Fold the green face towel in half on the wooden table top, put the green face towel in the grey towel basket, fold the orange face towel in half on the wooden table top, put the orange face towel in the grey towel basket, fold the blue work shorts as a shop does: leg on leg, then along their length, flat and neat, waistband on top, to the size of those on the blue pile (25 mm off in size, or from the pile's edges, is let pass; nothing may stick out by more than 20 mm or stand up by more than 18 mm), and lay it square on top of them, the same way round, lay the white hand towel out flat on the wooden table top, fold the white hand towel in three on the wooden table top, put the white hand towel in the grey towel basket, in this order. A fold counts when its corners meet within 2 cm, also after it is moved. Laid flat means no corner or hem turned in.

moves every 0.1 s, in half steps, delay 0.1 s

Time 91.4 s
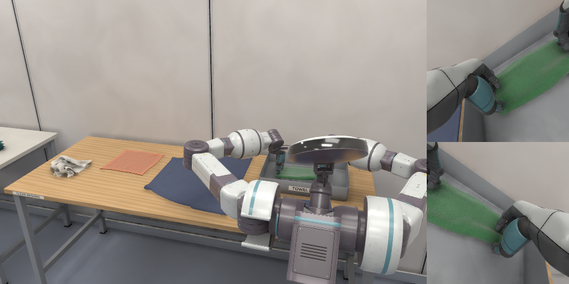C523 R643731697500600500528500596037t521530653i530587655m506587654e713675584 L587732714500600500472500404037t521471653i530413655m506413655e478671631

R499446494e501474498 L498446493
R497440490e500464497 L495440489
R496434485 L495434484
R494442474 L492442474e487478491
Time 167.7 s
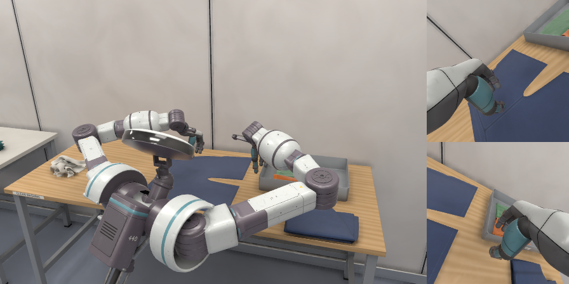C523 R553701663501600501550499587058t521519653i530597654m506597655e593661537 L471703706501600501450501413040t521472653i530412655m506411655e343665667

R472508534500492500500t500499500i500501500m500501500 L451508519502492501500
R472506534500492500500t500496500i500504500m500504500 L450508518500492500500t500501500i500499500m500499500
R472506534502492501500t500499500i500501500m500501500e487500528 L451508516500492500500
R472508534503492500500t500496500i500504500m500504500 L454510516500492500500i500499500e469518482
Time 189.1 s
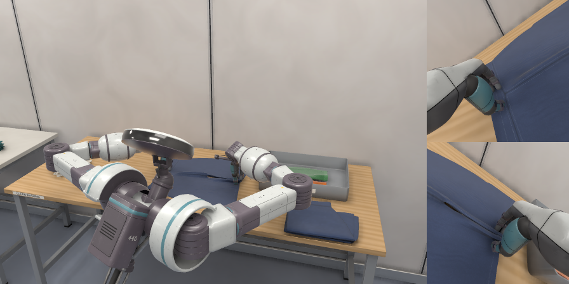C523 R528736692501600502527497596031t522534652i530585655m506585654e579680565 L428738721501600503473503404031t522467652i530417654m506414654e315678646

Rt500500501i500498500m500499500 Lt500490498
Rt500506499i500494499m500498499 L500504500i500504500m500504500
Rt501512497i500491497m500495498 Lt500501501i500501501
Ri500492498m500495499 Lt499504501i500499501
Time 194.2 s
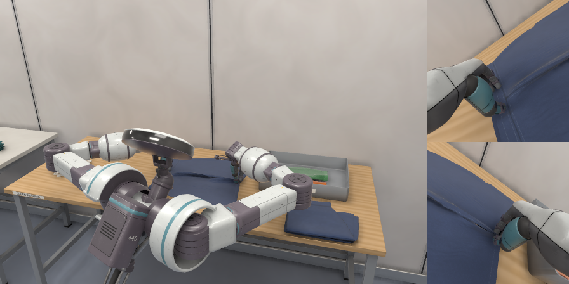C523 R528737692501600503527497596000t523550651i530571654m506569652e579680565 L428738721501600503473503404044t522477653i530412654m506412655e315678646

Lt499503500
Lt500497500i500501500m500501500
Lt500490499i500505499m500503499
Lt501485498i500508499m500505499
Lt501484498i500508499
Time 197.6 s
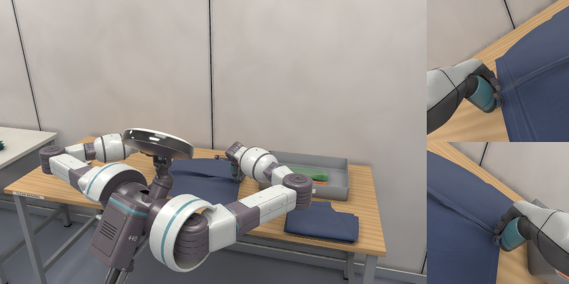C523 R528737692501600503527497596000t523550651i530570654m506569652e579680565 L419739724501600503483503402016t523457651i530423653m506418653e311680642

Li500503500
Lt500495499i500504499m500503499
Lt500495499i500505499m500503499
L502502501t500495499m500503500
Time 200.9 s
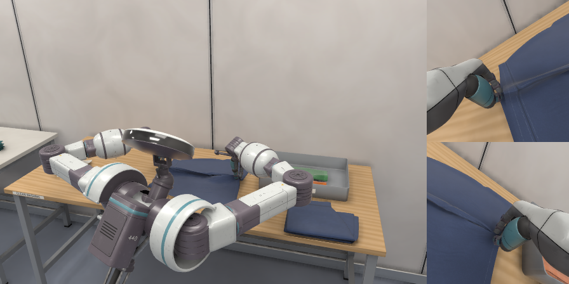C523 R528730692501600502527498596000t523550651i530570654m506569652e579676565 L419729724500600503483503402000t521448651i529431654m506435652e311679642

R500474500 L500470500
R500474500 L500470500499502502500
R502476501 L500470500
R502476501 L502472501497502500500
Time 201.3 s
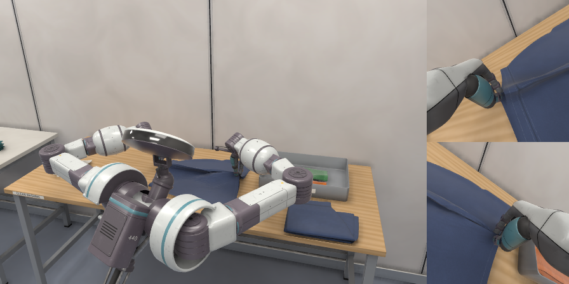C523 R528725692500600501527499596000t523550651i530570654m506569652e578674565 L419723724500600502481502402000t521448651i529431654m506435652e312679643

R500476500 L500472500
R500476500499500502500e498484503 L500470500
R500478500e498484503 L500472500500502500500
R500482500m500499500e498488503 L500478500
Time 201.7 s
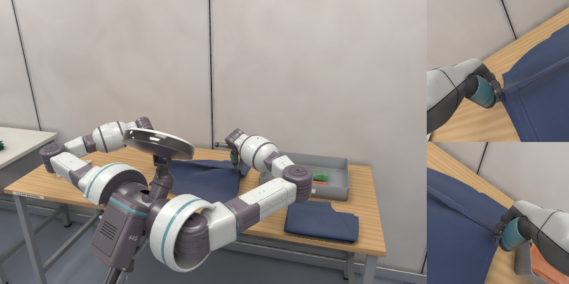C523 R528720692500600501527499596000t523550651i530570654m506569652e578671566 L420717724500600501481501402000t521448651i529431654m506435652e312678643

R500486500e498492503 L500484500
R500490500e498494503 L502488501499500502500
Rt500510497e499496502
Ri500491497 L500496500
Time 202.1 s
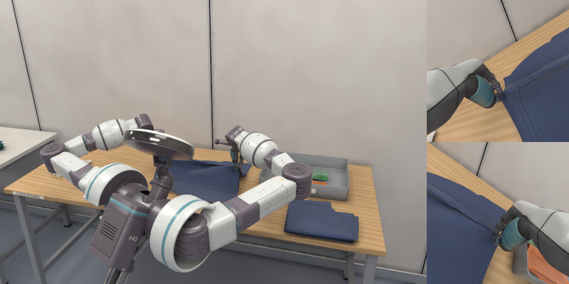C523 R527717692500600500528500596000t523550651i530570654m506569653e578669566 L420713724500600500480500402000t521448651i529431654m506435652e313678644

hold
Rm500498500
Ri499490497
hold
Rt500510496i499489497m500498499
Rt501511496
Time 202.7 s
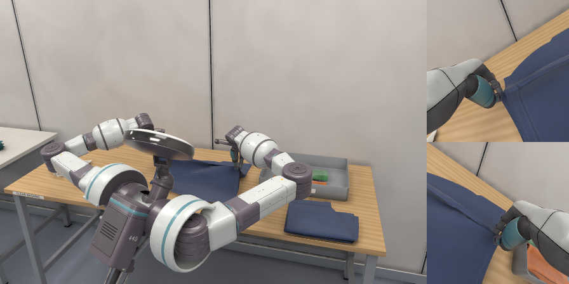C523 R527717692500600500527500596000t522550652i529570654m506568653e578669566 L420713724499600500480500402000t521448651i529431654m506435652e313678644

Rm500498499 L500500500
Rt501512496
hold
L500502500
R500504500i500489496 L500508500501502498500
R500510500 L500518500501504498500
R500514500 L501526498
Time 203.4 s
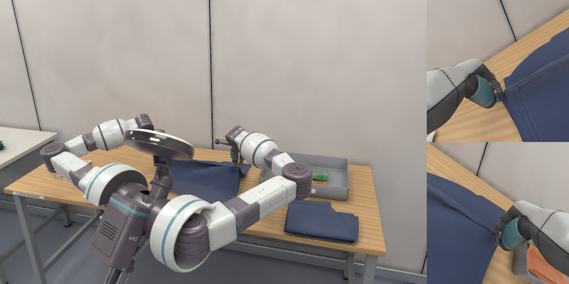C523 R528717692500600500528500596000t522550652i530570654m506568653e578669566 L420714724500600500479500402000t521448651i529431654m506435652e313678644

R500516500 L501530498500504500500
R501518498 L501530498500504500500e494498495
R501518498 L503530500501504498500e494498495
R500514500 L501530498501504498500e494500495
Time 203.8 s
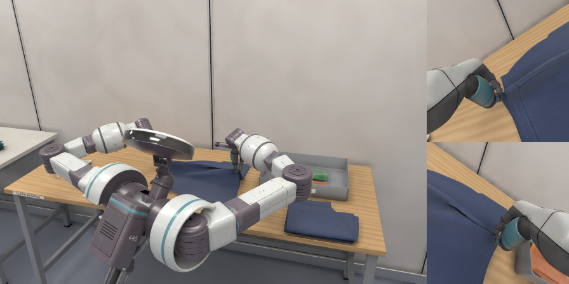C523 R528721692500600500528500596000t522550652i530570655m506568653e578671566 L420720724500600500476500403000t521448651i529431654m506435652e312679643

R500518500 L500530500502504501500e494504495
R499514502 L500524500502504501500e495504496
R500512500 L500520500e495504496
R500508500 L500516500501502498500e495502496
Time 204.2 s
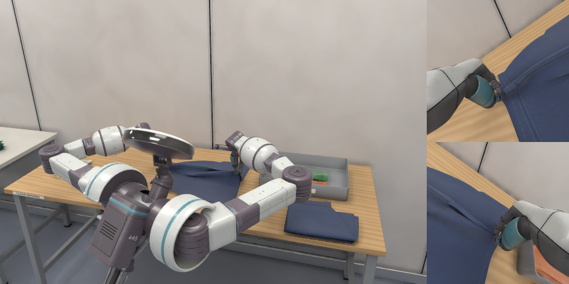C523 R528724693500600500527500596000t522550652i530570655m506568653e578673566 L420726723500600501473501404000t521448651i529431654m506435652e311679642

R500504500 L500510500e497500498
R500502500
hold
hold
hold
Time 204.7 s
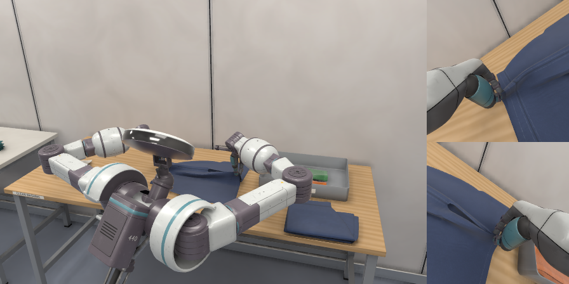C523 R528725692500600500527500596000t522550652i530570655m506568653e578673566 L420727724500600502473502404000t521448651i529431654m506435652e311679641

Lt502491497
Lt501496499i500506498m500498501
Lt501505501i501500499m500494502
Lt501511502i501495500m500491502
Lt501512502i500494501m500492502
Li500494501
Lt500503500i500498500
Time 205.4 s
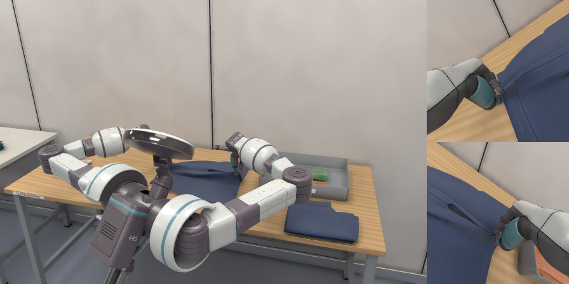C523 R528725692500600500527500596000t522550652i530570655m506568653e578673566 L420727724500600502473502404005t522454653i530429654m506428654e311679641

hold
Lt500501500i500498500m500498500
Lt500503500i500497500m500497500
Lm500497500
hold
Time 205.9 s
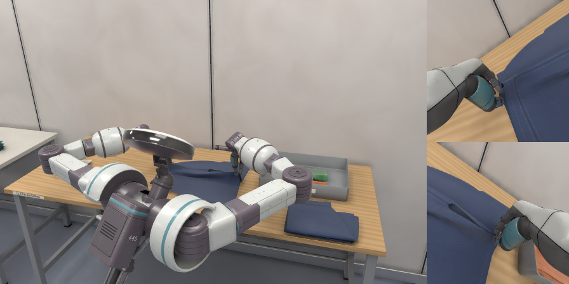C523 R528725692500600500527500596000t522550652i530570655m506568653e578673566 L420727724500600502473502404016t522460653i530424654m506424654e311679641

Lt500502500i500498500m500498500
Lt500503500i500497500m500496500
Li500497500m500497500
hold
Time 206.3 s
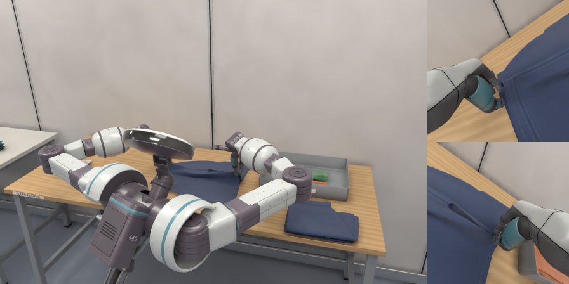C523 R528725692500600500527500596000t522550652i530570655m506568653e578673566 L420727724500600502473502404022t521463653i530421654m506421655e311679641

Lt500502500i500498500m500498500
Lt500504500i500496500m500496500
Lm500497500
hold
Lt500502500i500498500m500498500
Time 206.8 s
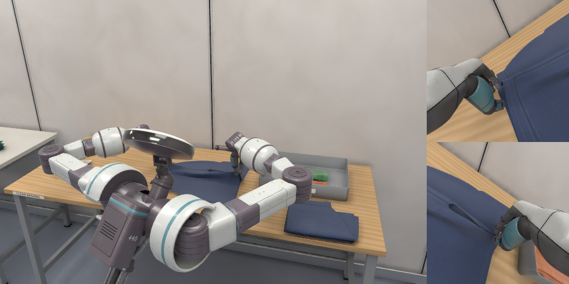C523 R528725692500600500527500596000t522550652i530570655m506568653e578673566 L420727724500600502473502404032t521468653i530415654m506416655e311679641

Lt500503500i500497500m500496500
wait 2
Lt500502500i500498500m500498500
Lt500504500i500496500m500497500
Li500497500
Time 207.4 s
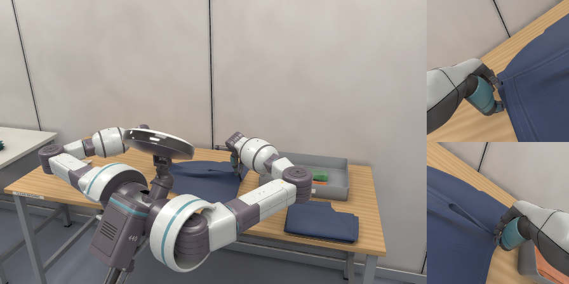C523 R528725692500600500527500596000t522550652i530570655m506568653e578673566 L420727724500600502473502404039t521471653i530412654m505412655e311679641

hold
Lt500502500i500499500m500498500
Lt501504500i500496500m500496500
hold
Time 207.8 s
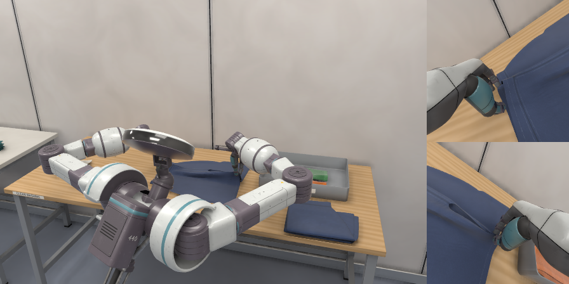C523 R528725692500600500527500596000t522550652i530570655m506568653e578673566 L420727724500600502473502404045t521475653i530409654m505409655e311679641

hold
Lt500501500
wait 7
L500502503t500503500i500497500m500497500
L499502504t500502500i500499500m500498500
L498504506t500505500i500496500m500495500
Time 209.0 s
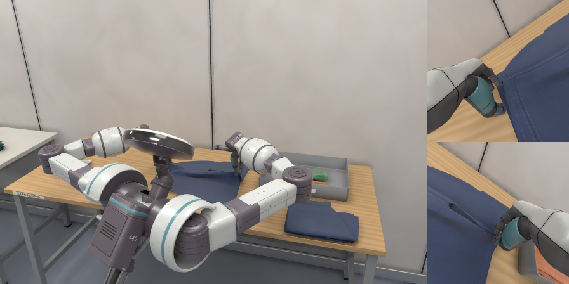C523 R528725692500600500527500596000t522550652i530570655m506568653e578673566 L420728724500600502473502404053t522479653i530405654m505405655e311679642

L498504506t500502500i500499500m500499500
L496504505t500504500i500496500m500496500
L499504502t500506500i500494500m500494500
L502504501t500510500i500490500m500491500
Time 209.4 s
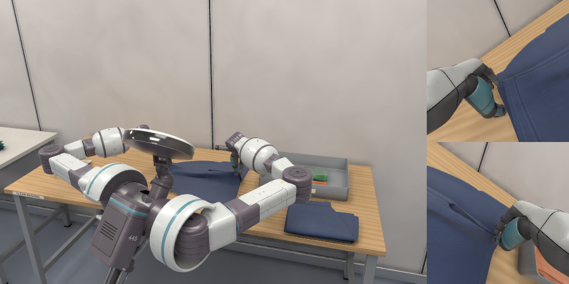C523 R528725692500600500527500596000t522550652i530570655m506568653e578673566 L420728725500600502473502404060t521482653i530402654m505401655e311679642

L506506499t500511500i500489500m500489500
L506506499t500510500i500491500m500491500
L507506498
L507506498
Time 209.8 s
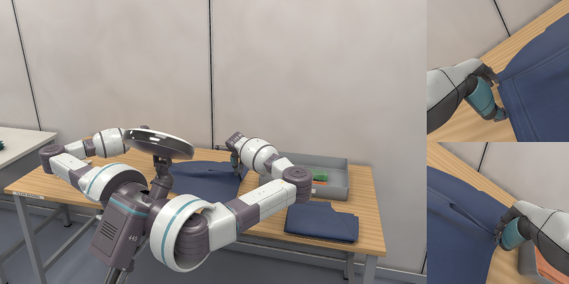C523 R528725692500600500527500596000t522550652i530570655m506568653e578673566 L420729725500600502473502404083t521494653i530390655m505390655e311679642

L507506498
L507506498
L510504497
L510504497
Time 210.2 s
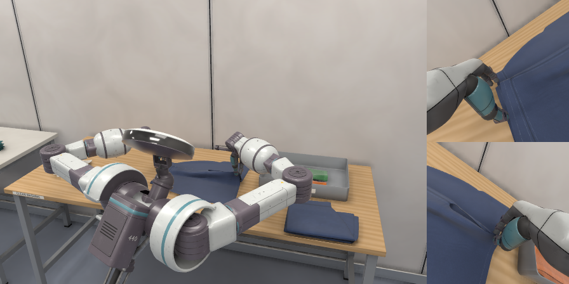C523 R528725692500600500527500596000t522550652i530570655m506568653e578673566 L422731724500600502473502404089t521497653i530388655m505387655e312679643

L508504499
L507504498
L507502498
L507502498
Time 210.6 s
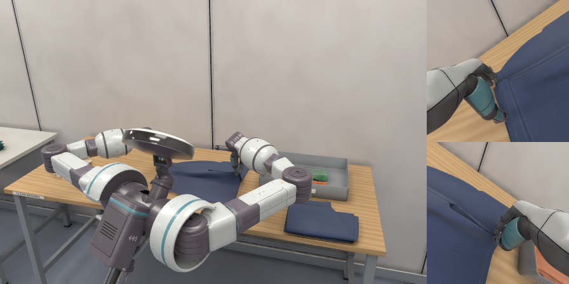C523 R528725692500600500527500596000t522550652i530570655m506568653e578673566 L424732724500600502473502404089t521497653i530388655m505387655e313679644

L508502499
L508504499
L507502498
L507502498
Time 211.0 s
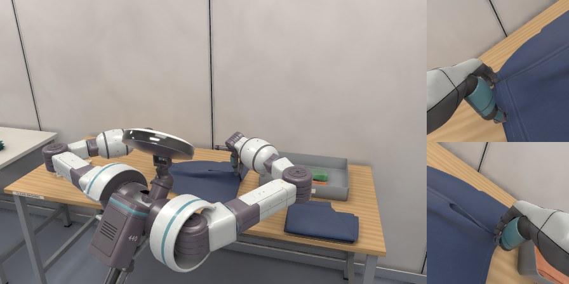C523 R528725692500600500527500596000t522550652i530570655m506568653e578673566 L425732723500600502473502404089t521497653i530388655m505387655e314678645

L506500499
L506502499
hold
hold
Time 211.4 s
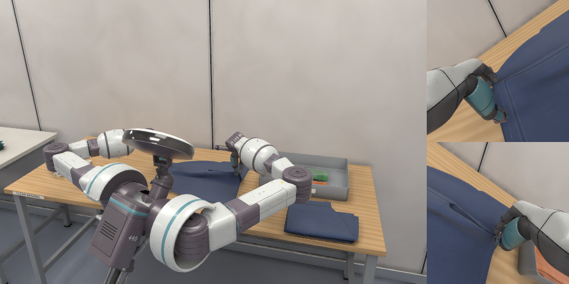C523 R528725692500600500527500596000t522550652i530570655m506568653e578673566 L426732723500600502473502404089t521497653i530388655m505387655e314678645

hold
L502498501t500499500i499501500m501501500
L502496504497500500500t500497500i499502500
L504492508t500498500i500501500m501500500
L505490511497500500500t500494500i500503500m500502499
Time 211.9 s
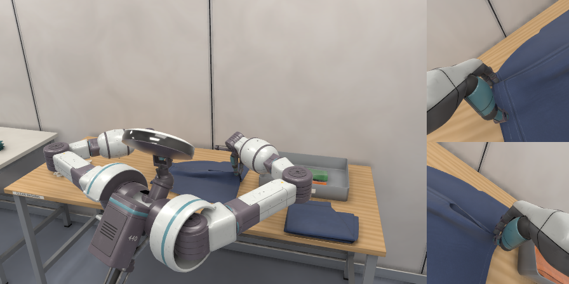C523 R528725692500600500527500596000t522550652i530570655m506568653e578673566 L427732723500600501473501404087t521496653i530389655m506388655e315678646

L506492509497500500500t500498500i500502500m500501500
L505494511497500500500t500495500i500505500m500505500
L503494512497500500500t500495500i500505500m500505500
L505496514496500502500i500505500m500505500
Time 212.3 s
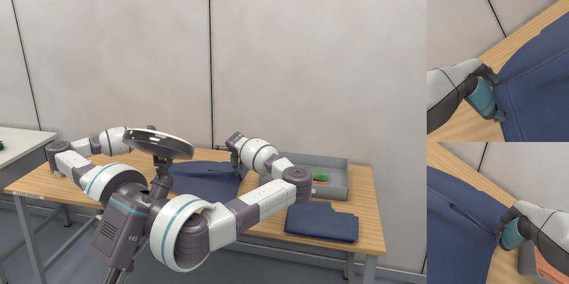C523 R528725692500600500528500596000t522550652i530570655m506568653e578673566 L428731725500600499473499404081t521492653i530392655m506390655e317677648

L506498512t500495500i500505500m500505500
L505500514t500496500i500505500m500505500
L505500514t500496500i500505500m500505500
L504500515t500496500i500505500m500505500
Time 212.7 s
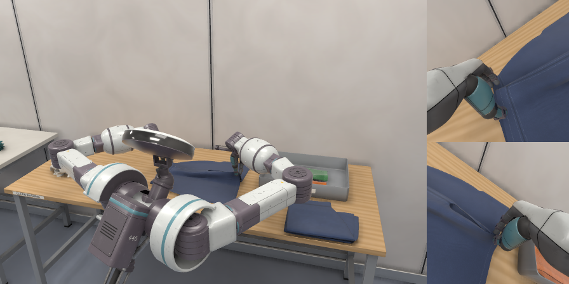C523 R528725693500600500527500596000t522550652i530570655m506568653e578673566 L429730728499600497473497404068t522486653i530398654m506396655e319676650

L504502515t500496500i500505500m500505500
L505502514t500496500i500505500m500505500
L506502512t500496500i500505500m500505500
L505502511t500496500i500505500m499505500
